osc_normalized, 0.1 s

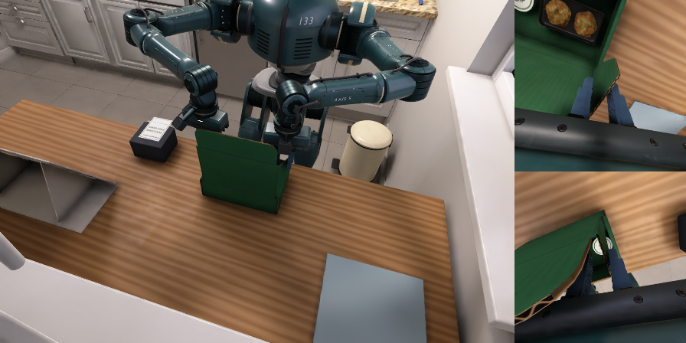R 491 -110 1002, 0 -1 -100, -13 -99 1, 24. L 493 107 1003, 1 1 -100, -14 99 0, 22. Base. Camera 1066 195 1621, -64 -18 -75, -30 95 3

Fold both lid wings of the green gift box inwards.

[0.010, -0.033, 0.004, 0.001, 0.001, 0.203, 0.52, 0.006, 0.034, 0.003, 0.002, 0.002, -0.200, 0.56, 0.000, 0.000, 0.000]
